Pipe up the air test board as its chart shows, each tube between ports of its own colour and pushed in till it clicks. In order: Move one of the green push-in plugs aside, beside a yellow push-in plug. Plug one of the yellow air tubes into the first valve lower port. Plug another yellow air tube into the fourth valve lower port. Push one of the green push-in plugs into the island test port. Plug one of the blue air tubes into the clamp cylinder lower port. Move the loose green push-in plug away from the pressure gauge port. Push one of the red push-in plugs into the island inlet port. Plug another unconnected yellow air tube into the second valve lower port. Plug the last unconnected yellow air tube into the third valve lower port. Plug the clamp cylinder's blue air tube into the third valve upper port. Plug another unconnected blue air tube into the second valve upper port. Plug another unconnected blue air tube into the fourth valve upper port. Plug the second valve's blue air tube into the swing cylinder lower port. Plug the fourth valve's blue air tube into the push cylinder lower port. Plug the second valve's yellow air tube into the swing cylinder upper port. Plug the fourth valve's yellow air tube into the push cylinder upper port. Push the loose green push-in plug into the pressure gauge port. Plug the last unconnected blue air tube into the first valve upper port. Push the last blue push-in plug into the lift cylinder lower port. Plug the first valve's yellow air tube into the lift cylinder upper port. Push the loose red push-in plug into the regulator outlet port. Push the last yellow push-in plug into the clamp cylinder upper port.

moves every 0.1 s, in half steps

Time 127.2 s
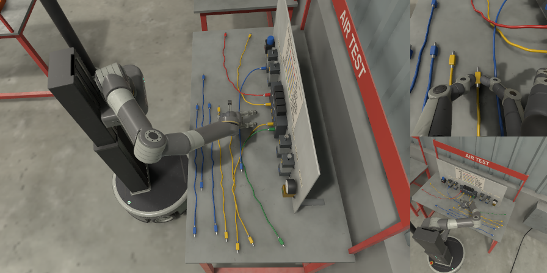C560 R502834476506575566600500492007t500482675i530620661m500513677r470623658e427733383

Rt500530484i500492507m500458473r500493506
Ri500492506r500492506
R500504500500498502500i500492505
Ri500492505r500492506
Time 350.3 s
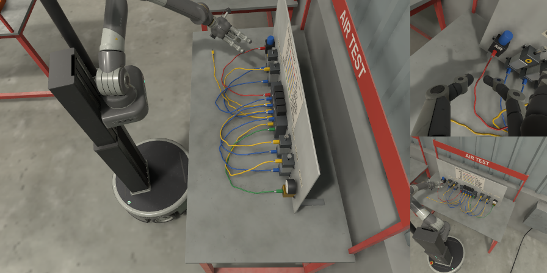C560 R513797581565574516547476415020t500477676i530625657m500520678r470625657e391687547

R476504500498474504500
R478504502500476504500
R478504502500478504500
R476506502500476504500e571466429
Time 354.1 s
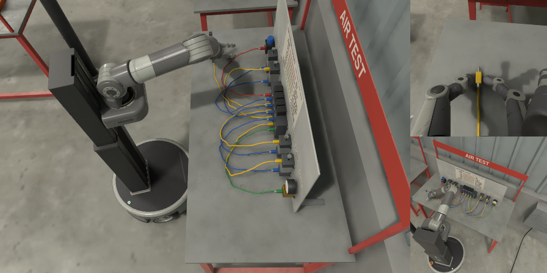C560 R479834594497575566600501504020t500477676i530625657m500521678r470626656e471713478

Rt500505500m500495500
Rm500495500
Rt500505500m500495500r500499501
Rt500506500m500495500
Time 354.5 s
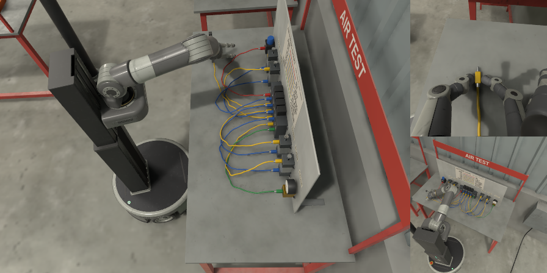C560 R479834594497575566600501504013t500479676i530625657m500515678r470626656e471713478

Rm500498500
Rt500512495i500497503m500483492r500497503
Rt500523489i500493506m500467481r500494505
Rt500531483i500493506m500456471r500490508
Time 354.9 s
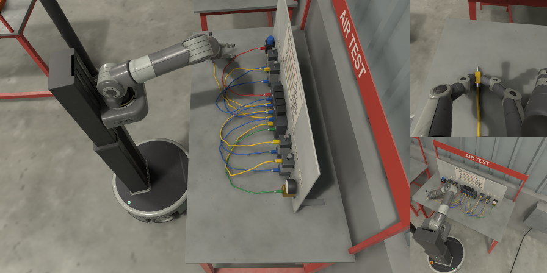C560 R479834594497575566600501504008t500482676i530622659m500513677r470625657e471713478

Ri500492506r500492507
Rt500530484i500492506m500456472r500493506
Ri500492506r500492506
Ri500492505r500492507
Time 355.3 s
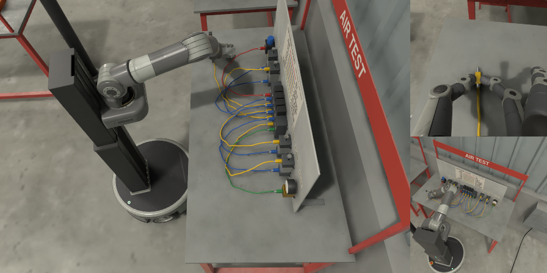C560 R480834594498575566600499503006t500483675i530612667m500513677r470622660e471712479

Ri500508493r500504496
Ri500515488r500506495
Rr500507494
Ri500508493r500502498
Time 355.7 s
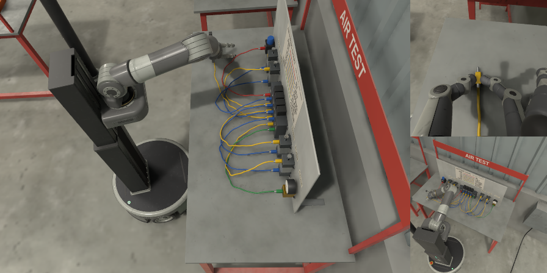C560 R480834594498575566600500503006t500483675i530623658m500513677r470627655e471713479

hold
Rr500499501
Ri500501499r500500501
hold
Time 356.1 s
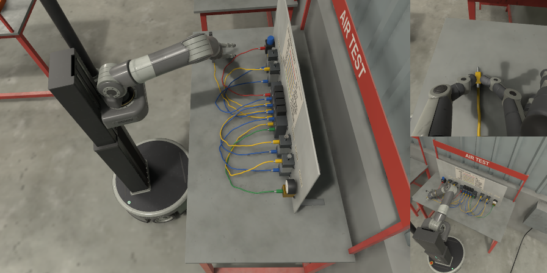C560 R480834594498575566600500503006t500483675i530626655m500513677r470626656e471713479

hold
Rr500498502
Rr500494506
hold
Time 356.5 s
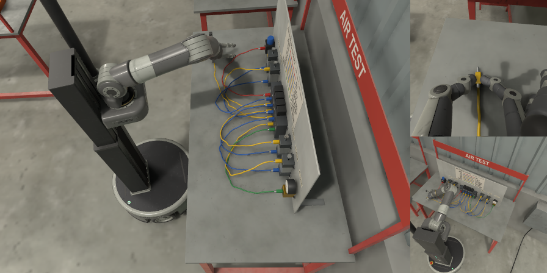C560 R480834594498575566600500503006t500483675i530626655m500513677r470625657e471713479

hold
R498486500498502500500
R498464500r500497503
R502436498500504500500r500504496
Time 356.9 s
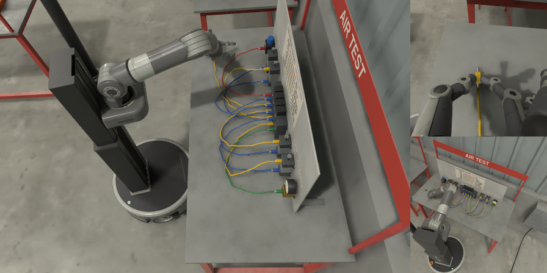C560 R480829594499576565600500502006t500483675i530626655m500513677r470621661e469709479

R506418494500508500500
R510406492500514500500
R514402488500518502500
R526406478500524502500
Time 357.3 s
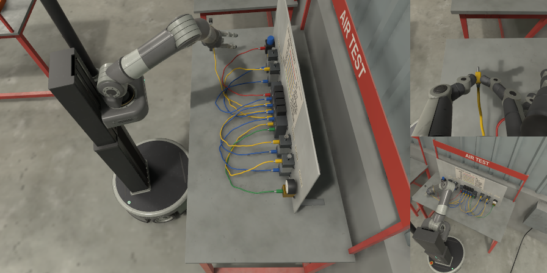C560 R482811592505576565600500492006t500483675i530626655m500513677r470622660e461690477

R536418470500530500500r500504497
R542438469500534500500
R546456467500536500500
R548470465498536500500
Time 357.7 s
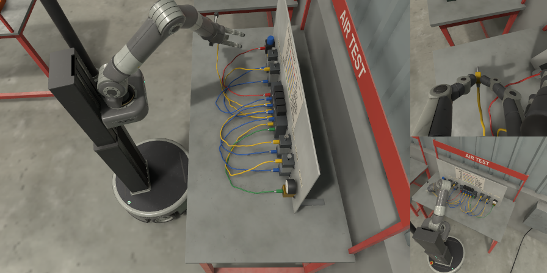C560 R493795583524576561593501463006t500483675i530626655m500513677r470625657e448674478

R548476465498536500500
R544482469500536498500
R544490469498538498500
R544496469498538500500
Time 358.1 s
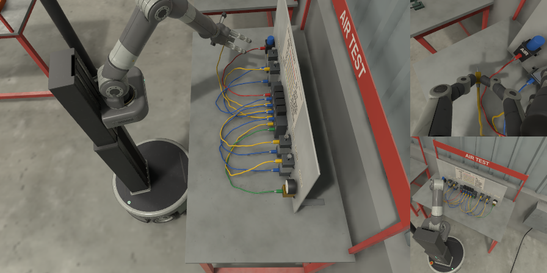C560 R503792576540576552579501439006t500483675i530626655m500513677r470625656e438666487

R542498469498536500500
R544502467498536498500
R544502469498538498500
R542502471498538498500
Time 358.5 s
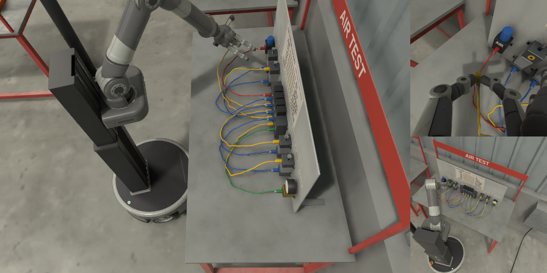C560 R514792568552576539558501419006t500483675i530626655m500513677r470625656e429664499

R542500471498538498500
R546500467496538498500
R546500467496538500500
R546498469498538500500
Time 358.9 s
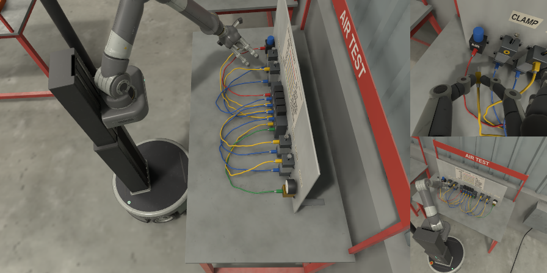C560 R524791560561577522533501406006t500483675i530626655m500513677r470625656e420667516

R548498469498538498500
R550500469496536498500e459560594
R550504471496536498500e469570588
R548516473498534498500e481580582
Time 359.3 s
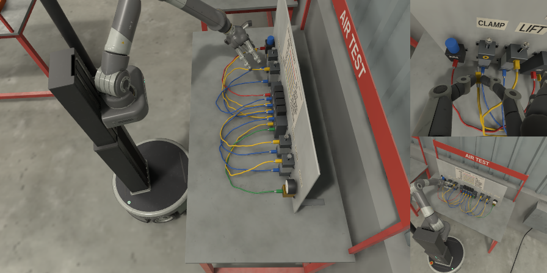C560 R535792553564576504505501400006t500483675i530626655m500513677r470625656e413678534

R544528481498528498500
R534534488498520498500
R524534494498512498500
R512520496
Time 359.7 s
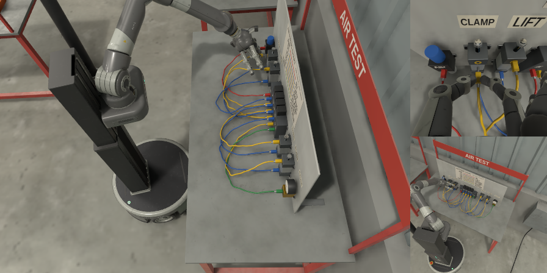C560 R542799551565576495492500400006t500483675i530626655m500513677r470625656e413694545

hold
hold
hold
hold
hold
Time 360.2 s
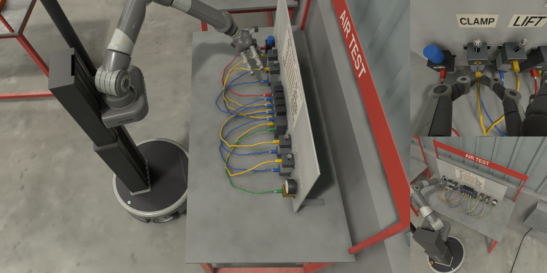C560 R542799551565576495492500400006t500483675i530626655m500513677r470625656e413694545

hold
hold
R506502500
R512502500
R514500500
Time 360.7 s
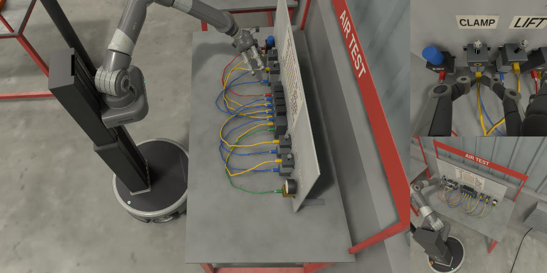C560 R544799551565576495492500400006t500483675i530626655m500513677r470625656e414695545

R512498500
R510498498
R510500498
R508500500
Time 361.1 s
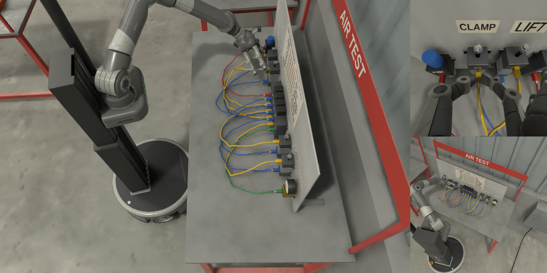C560 R545799551565576495492500400006t500483675i530626655m500513677r470625656e416696545

R508500500
hold
hold
R506502498
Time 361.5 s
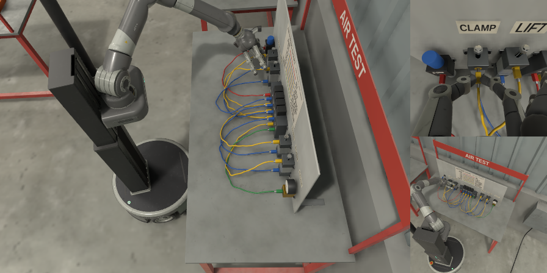C560 R546799551565576495492500400006t500483675i530626655m500513677r470625656e416696545

hold
hold
R512502498
R518504498
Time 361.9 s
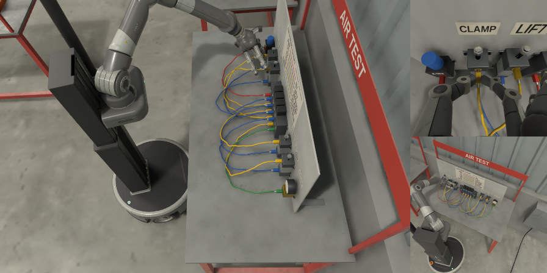C560 R547799551565576495492500400006t500483675i530626655m500513677r470625656e417697545

R520502498
R522502498
R524504498
R522504498
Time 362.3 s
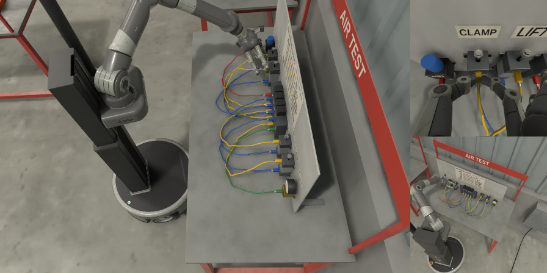C560 R548799551565576495492500400006t500484675i530626655m500513677r470625656e419698544

hold
R520504498
R518502498
R514502498
R510502498
R504502498
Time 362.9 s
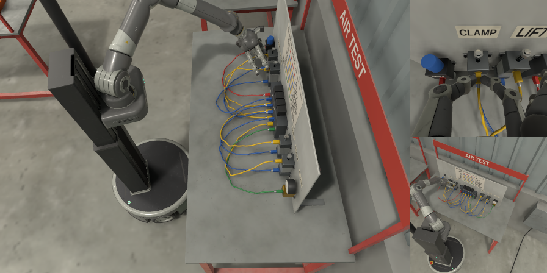C560 R548799551565576495492500400006t500484675i530626655m500513677r470625656e419698544

R500504498
R498504498
R498502498
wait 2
Rt500515494m500475489
R500502500t500500499m500499500
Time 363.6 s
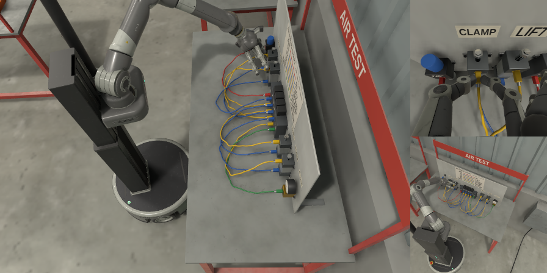C560 R548799551565576495492500400007t500483675i530626655m500513678r470625656e418697544

Rt500499500m500501500
R502500500t500498500m500502500
Rt500497500m500503500
R498496500t500497500
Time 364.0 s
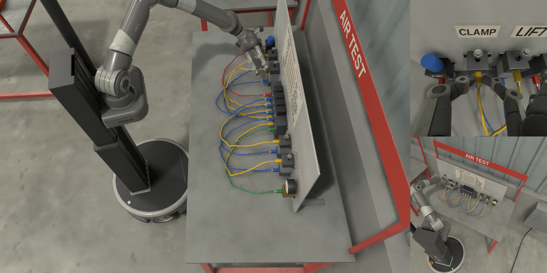C560 R548799551565576495492500400013t500480675i530626655m500516678r470625656e418697545

R490484500m500502499
R480470498m500503500
R466460494i500499501m500503500
R454454491500498500500t500499500
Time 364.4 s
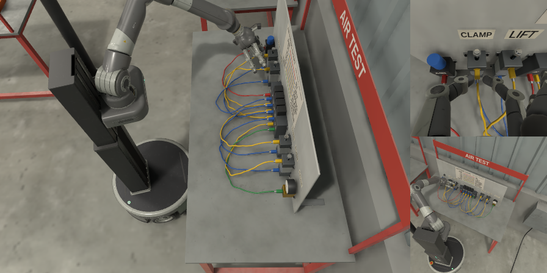C560 R544793550565576495492500400018t500478675i530626655m500519678r470625656e413692544

R440452487
R430452479498498500500m500501500
R424460473498498500500
R420468467500496500500
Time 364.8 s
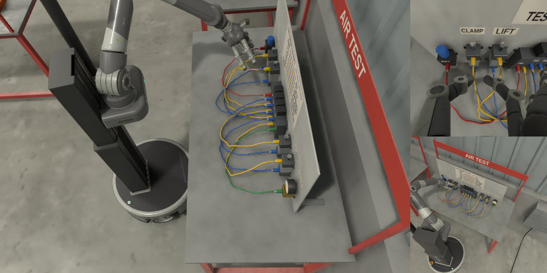C560 R528783546566575497495500400020t500477675i530625656m500521678r470625656e399679539

R420474465500496500500
R422480463500496500500
R428484467
R440488471498498502500
